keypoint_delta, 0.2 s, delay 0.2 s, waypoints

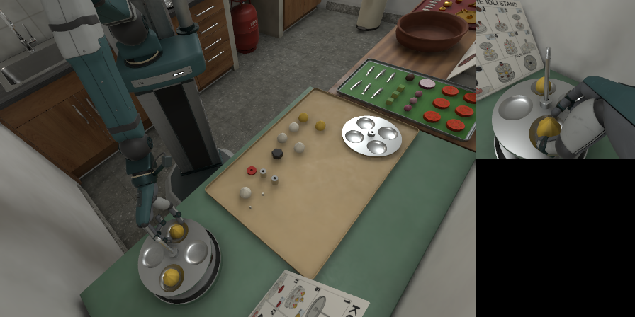R -255 591 235, 51 82 -26, -45 0 -89, 23, tips 15 20 124, 16 73 125, 6 44 69. Camera 705, -11 79 60, 99 14 0

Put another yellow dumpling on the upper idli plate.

R519450510504500504500500496t500499500i500499500m500500505
